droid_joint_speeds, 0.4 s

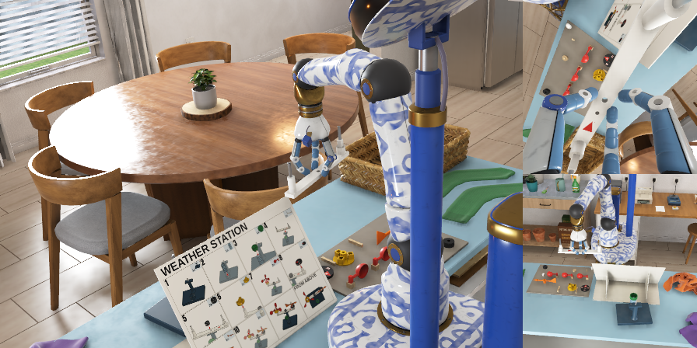R joints 15 9 -4 97 0 74 -23, 445 -131 322, -1 0 -100, 100 7 -1, 30, tips 0 -28 147, 19 11 145, -13 12 146. Torso joints 584. Base. Camera -583 975 1048, 67 -60 -43, -70 -71 -10

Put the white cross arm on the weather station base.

[-0.38, 0.42, 0.19, -0.47, -0.06, 0.05, 0.53, 0.90, 0.000, 0.000, 0.000, 0.000, 0.000, 0.000, 0.000, 0.000, 0.000, 0.000, 0.000, 0.000, 0.000]
